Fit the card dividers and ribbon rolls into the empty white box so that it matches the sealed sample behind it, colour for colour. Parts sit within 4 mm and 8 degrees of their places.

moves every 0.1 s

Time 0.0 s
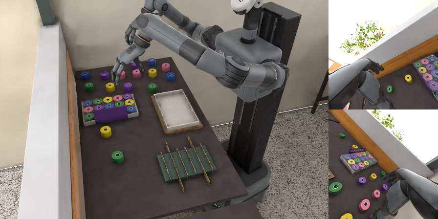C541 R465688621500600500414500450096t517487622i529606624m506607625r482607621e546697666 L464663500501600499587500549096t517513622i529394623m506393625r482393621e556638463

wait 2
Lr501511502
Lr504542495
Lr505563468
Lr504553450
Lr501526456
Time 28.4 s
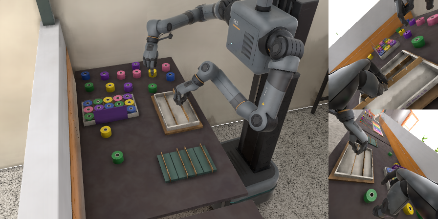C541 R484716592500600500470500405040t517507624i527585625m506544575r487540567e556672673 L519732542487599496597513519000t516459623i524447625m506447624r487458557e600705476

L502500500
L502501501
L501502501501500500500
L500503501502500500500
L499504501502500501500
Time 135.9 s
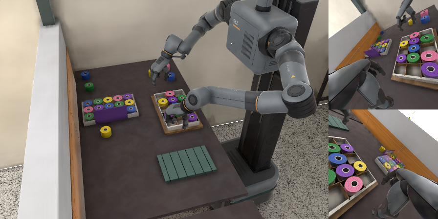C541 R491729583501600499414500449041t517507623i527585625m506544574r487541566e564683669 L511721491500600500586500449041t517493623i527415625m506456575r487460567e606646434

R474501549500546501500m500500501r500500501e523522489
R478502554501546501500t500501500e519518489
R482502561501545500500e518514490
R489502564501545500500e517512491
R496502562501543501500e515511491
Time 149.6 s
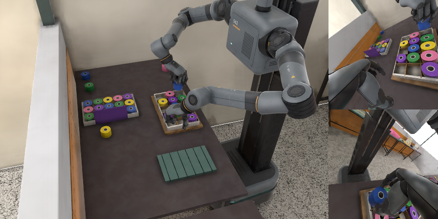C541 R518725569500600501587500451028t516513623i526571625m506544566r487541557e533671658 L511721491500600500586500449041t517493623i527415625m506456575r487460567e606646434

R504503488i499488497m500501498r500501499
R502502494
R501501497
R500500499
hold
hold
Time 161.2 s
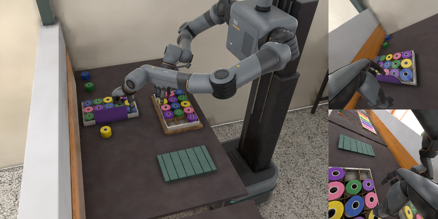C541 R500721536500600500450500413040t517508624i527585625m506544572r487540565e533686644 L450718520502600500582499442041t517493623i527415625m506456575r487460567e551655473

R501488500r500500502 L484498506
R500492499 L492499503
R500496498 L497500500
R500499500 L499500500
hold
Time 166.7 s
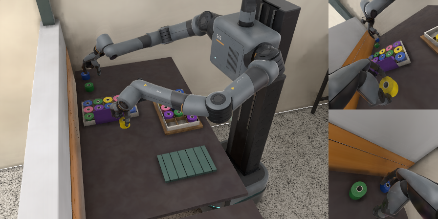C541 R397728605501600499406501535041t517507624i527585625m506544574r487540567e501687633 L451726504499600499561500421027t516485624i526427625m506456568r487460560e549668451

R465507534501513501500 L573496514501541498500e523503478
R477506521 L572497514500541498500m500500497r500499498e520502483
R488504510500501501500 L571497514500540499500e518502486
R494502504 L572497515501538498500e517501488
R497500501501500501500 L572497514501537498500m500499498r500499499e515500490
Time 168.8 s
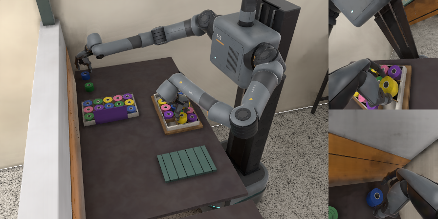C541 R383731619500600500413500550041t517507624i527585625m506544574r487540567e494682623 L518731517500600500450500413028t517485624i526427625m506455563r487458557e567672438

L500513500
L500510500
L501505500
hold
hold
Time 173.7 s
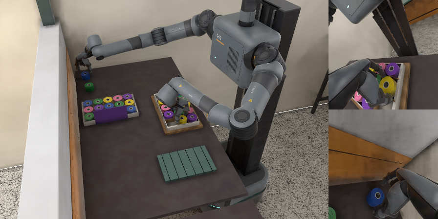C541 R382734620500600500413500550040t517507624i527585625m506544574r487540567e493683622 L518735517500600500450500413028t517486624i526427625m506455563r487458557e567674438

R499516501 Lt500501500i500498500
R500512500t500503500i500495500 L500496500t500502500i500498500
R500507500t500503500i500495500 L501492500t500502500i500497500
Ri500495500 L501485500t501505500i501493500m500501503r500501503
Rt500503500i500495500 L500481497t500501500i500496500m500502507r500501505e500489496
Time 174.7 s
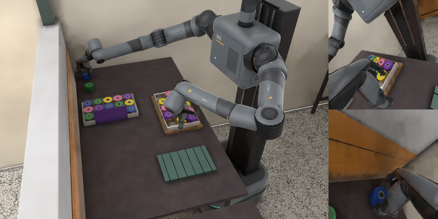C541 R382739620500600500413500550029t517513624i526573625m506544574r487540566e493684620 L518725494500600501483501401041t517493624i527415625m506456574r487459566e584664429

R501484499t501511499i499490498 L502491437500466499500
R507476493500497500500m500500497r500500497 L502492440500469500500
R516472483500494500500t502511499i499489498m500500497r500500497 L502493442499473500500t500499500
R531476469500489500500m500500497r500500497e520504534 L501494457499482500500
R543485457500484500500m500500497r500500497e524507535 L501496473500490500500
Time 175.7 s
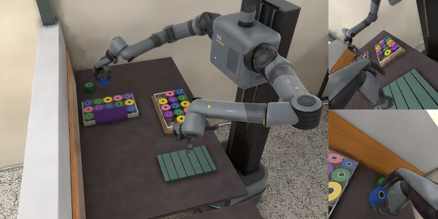C541 R419725582499600500400499503027t516514624i526572625m506544566r487541558e509689642 L519721462500600500533500406041t517493624i527415625m506456574r487460566e609651426

R551499450500477499500
R552500451500477499500
R552500451500478499500e504502502
R553499452499478499500
R554499453499477499500
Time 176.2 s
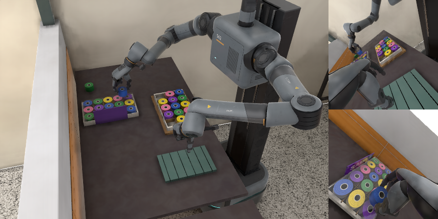C541 R447725556499600500408499462028t516514624i526572625m506545564r487542556e513691645 L519721462500600500533500406041t517493624i527415625m506456574r487460566e609651426

R555500454500477499500
R555499455500478499500
R556499455500479499500
R556499456500480499500
R556499457499481499500
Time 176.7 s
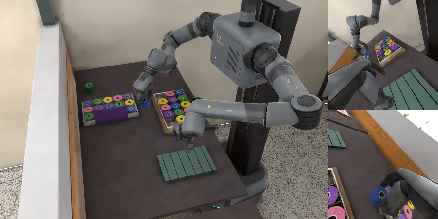C541 R474724534499600501427500432028t516514624i526572625m506545564r487542556e511696638 L519721462500600500533500406041t517493624i527415625m506456574r487460566e609651426

R557499458499482499500
R556499459500483499500
R553500460500485500500t503511499i499489498m500500499r500501500
R541502469500490500500
R526504481500495499500
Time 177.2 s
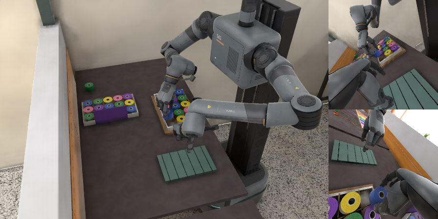C541 R503724514499600501449500414028t517514624i526572625m506545564r486543556e507704621 L519721462500600500533500406041t517493624i527415625m506456574r487460566e609651426

R514503491
R507502496
R502501498499500500500
hold
R500500500
hold
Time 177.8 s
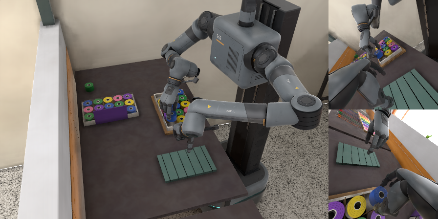C541 R507725511500600500450500413028t517514624i526572625m506545563r486543556e508705618 L519721462500600500533500406041t517493624i527415625m506456574r487460566e609651426

hold
R500506500
R500512500e501499504
R500514500
R500512500
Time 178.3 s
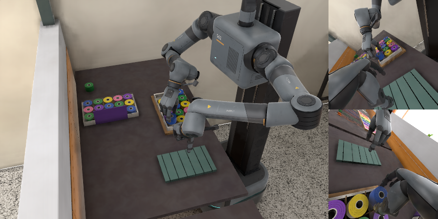C541 R507730511500600500450500413028t517514624i526572625m506545563r486543556e508705619 L519721462500600500533500406041t517493624i527415625m506456574r487460566e609651426

R501513500
R500514500
R500512500
R500509501
R500505501
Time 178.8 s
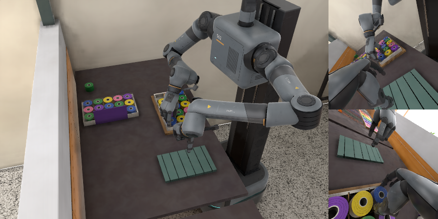C541 R507736511500600500450500413028t517514624i526572625m506545563r486543556e511706620 L519721462500600500533500406041t517493624i527415625m506456574r487460566e609651426

R500502500
hold
L500500500
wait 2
R500501500t501506499i500495499
R500500500t500499500i500499500
Ri500501500
R500499500t500499500i500502500
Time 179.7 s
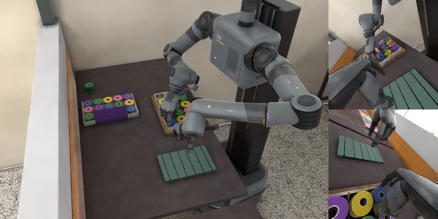C541 R507736511500600500450500413030t517512624i526572625m506545563r486543556e511707620 L519721462500600500533500406041t517493624i527415625m506456574r487460566e609651426

R500496500t500499500i500503500
R500491500t500498500i500503500
R500485500t500496500i500507500m500499504r500499504
R498481502t500499500i500505500m500500506r500497506
R485481510500501500500t500495500i501508500m500501507r500497507
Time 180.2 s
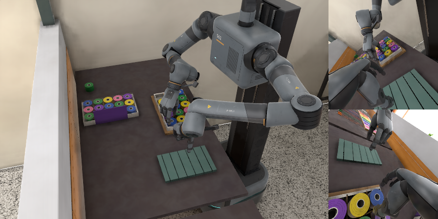C541 R506730511500600500450500413036t517509624i527580625m506544567r487542560e509705620 L519721462500600500533500406041t517493624i527415625m506456574r487460566e609651426

R471484520500502500500t500498500m500500506r500499506
R456487531500504500500m500500505r500500504
R446490538500505500500i500502500m500499504r500500503
R443491540500505500500
R443492540500506500500
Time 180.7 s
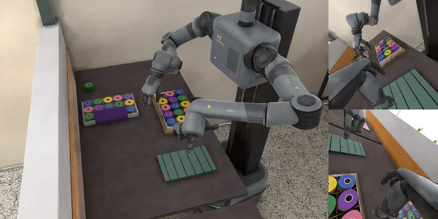C541 R482723527500600499444500417041t517507624i527585625m506544574r487540566e509695635 L519721462500600500533500406041t517493624i527415625m506456574r487460566e609651426

R442493540501506500500e501474527
R441495540501506500500
R441497540500507500500
R443500540500507500500
R442502540500507500500
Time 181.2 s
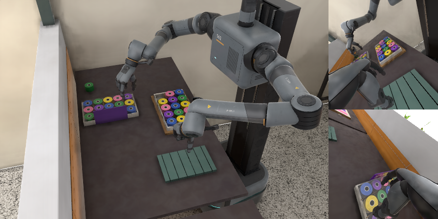C541 R453721547501600500435500424041t517507624i527585625m506544575r487540567e509684646 L519721462500600500533500406041t517493624i527415625m506456574r487460566e609651426

R442504540500507501500
R442506540500507501500
R443508540500507500500
R444510539500506500500
R443511539500506501500
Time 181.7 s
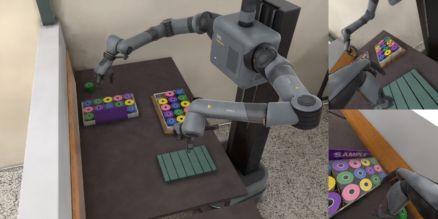C541 R418725571501600500425500433041t517507624i527585625m506544575r487540567e505681644 L519721462500600500533500406041t517493624i527415625m506456574r487460566e609651426

R444512538500506501500
R447513536501505500500
R460511526501503500500
R474509516
R486506509
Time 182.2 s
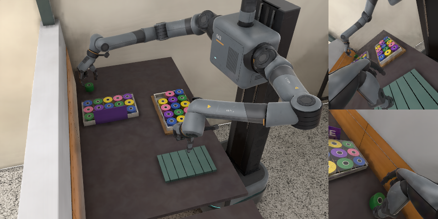C541 R394731588501600500421501439041t517507624i527585625m506544575r487540567e496680631 L519721462500600500533500406041t517493624i527415625m506456574r487460566e609651426

R494502504500501501500
R498501502
hold
hold
hold
hold
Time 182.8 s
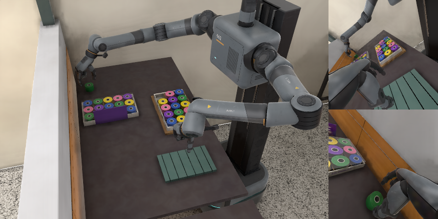C541 R392732589500600500420500440041t517507624i527585625m506544575r487540567e495680630 L519721462500600500533500406041t517493624i527415625m506456574r487460566e609651426

R500506503
R499512506t500501500i500497500
R499517505t500504500i499495500
R499517502500500501500
R500513500i499495500
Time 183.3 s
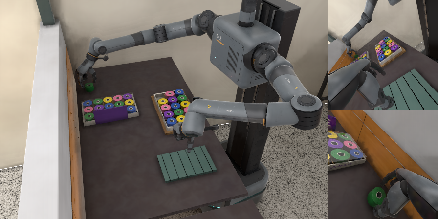C541 R391738591500600500420500440036t517510624i527581625m506544575r487540567e496682629 L519721462500600500533500406041t517493624i527415625m506456574r487460566e609651426

R500506500t500502500i499495500
R500501500t500502500i499495500
Rt500503500i499495500
Rt500503500i499495500
R500500500t500504500i499495500
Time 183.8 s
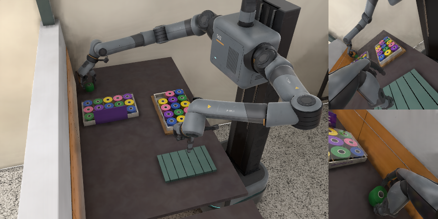C541 R391740591499600500420499440030t517513624i526574625m506544575r487540567e496683628 L519721462500600500533500406041t517493624i527415625m506456574r487460566e609651426

Rt500501500i500498500
R500499500t501506500i500495499m500500499r500500499
R500492500t501510499i499491498m500500497r500500497
R502484500500499500500t501511499i499490498
R508477498500495500500t501512499i499489498m500500497r500500497
R518473495500490500500i499488498m500500497r500500497
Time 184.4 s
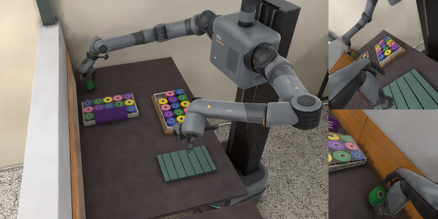C541 R393734590500600500422500437028t516514624i526573625m506544572r487540564e496681631 L519721462500600500533500406041t517493624i527415625m506456574r487460566e609651426

R536476490500479500500m500500497r500500497e513490528
R552483485500469499500m500500497r500500497
R560490483500465499500
R561496482500464499500m500500497r500501497
R563499481500462499500
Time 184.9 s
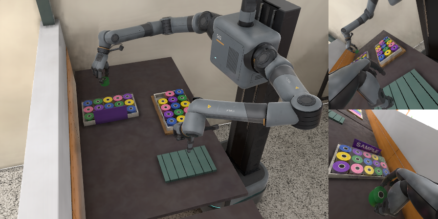C541 R419726583499600500465500406028t516514624i526572625m506544567r487540559e505678645 L519721462500600500533500406041t517493624i527415625m506456574r487460566e609651426

R563499481500461499500
R562498482500461499500m500500497r500501498
R562499481500461498500
R562499481500462498500
R562499481500463499500
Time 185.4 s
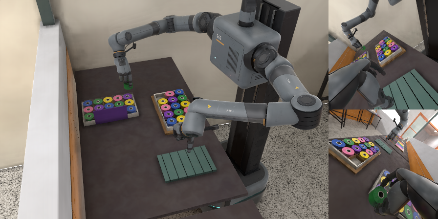C541 R453725572499600500535501406028t516514624i526572625m506544564r487542557e510678650 L519721462500600500533500406041t517493624i527415625m506456574r487460566e609651426

R562499482500464499500
R562499482500466498500e498501498
R561500482501468499500
R557501483501470499500
R542503487500481499500
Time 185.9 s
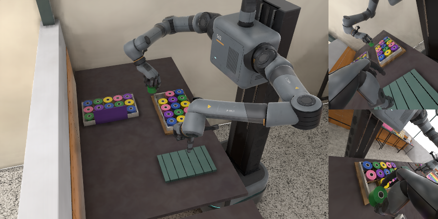C541 R483725564499600501580501440028t516514624i526572625m506544563r487542556e509679648 L519721462500600500533500406041t517493624i527415625m506456574r487460566e609651426

R527504491500492499500t503512498m500501500r500501500
R515503496
R508501498
R503500499
hold
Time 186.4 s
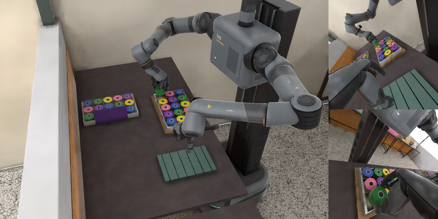C541 R494726560499600500587501450028t517514623i526572625m506545563r486543556e509681648 L519721462500600500533500406041t517493624i527415625m506456574r487460566e609651426

hold
hold
R500500500
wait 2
R500505499
R500511498
R500513499
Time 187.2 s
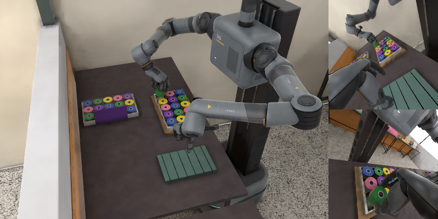C541 R494728560500600500587500450028t517514623i526572625m506545563r486543556e510682648 L519721462500600500533500406041t517493624i527415625m506456574r487460566e609651426

R500512499
R500513500
R500514500
R500512500
R500508500
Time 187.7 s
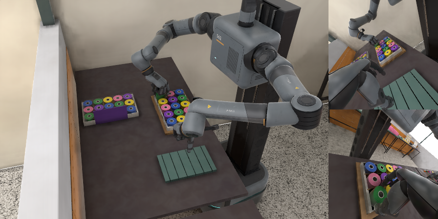C541 R494735560500600500587500450028t517514623i526572625m506545563r486543556e511685647 L519721462500600500533500406041t517493624i527415625m506456574r487460566e609651426

R500504500
hold
hold
hold
hold
R500501500t501506500i500494499
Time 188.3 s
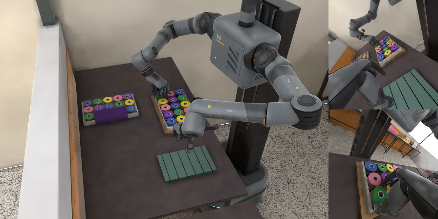C541 R494736560500600500587500450028t517514623i526572625m506545563r486543556e511685647 L519721462500600500533500406041t517493624i527415625m506456574r487460566e609651426

R500500500t500499500i500499500
Ri500501500
Rt500499500i500502500
R500496500t500499500i500503500
R501492500t500498500i500503500
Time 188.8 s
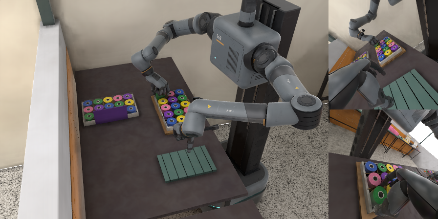C541 R494735560500600500587500450032t516511623i526574625m506545563r486543556e511685647 L519721462500600500533500406041t517493624i527415625m506456574r487460566e609651426

R501485500t501496500i501508500m500499504r500499504
R500479500t501498500m500500506r500499505
R500472500t500501500m500500506r500499505
R500466500i500501500m500500506r500499505
R500459501m500500505r500499505
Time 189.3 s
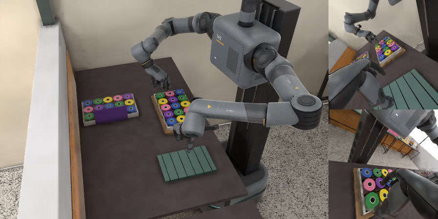C541 R494722560499600500587501450037t517510623i527582625m506544570r487541562e509680648 L519721462500600500533500406041t517493624i527415625m506456574r487460566e609651426

R500456500m500499504r500499504
R500464500m500500503
R500476500r500500501
R500489500
hold
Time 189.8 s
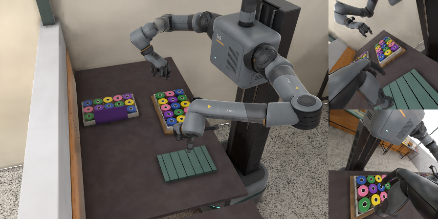C541 R494706560499600500587501450036t517510623i527581625m506544575r487540566e506675647 L519721462500600500533500406041t517493624i527415625m506456574r487460566e609651426

hold
hold
hold
hold
hold
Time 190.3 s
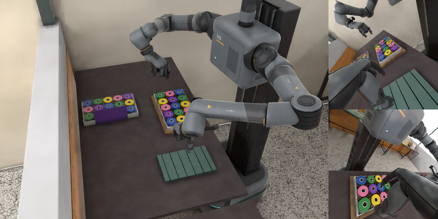C541 R494706560500600500587500450036t517510623i527581625m506544575r487541566e506675647 L519721462500600500533500406041t517493624i527415625m506456574r487460566e609651426

hold
hold
hold
hold
hold
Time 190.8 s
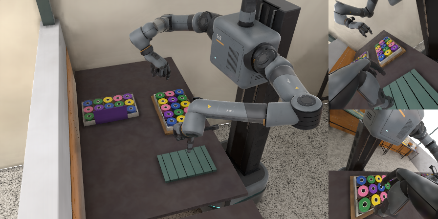C541 R494706560500600500587500450036t517510623i527581625m506544575r487541566e506675647 L519721462500600500533500406041t517493624i527415625m506456574r487460566e609651426

done
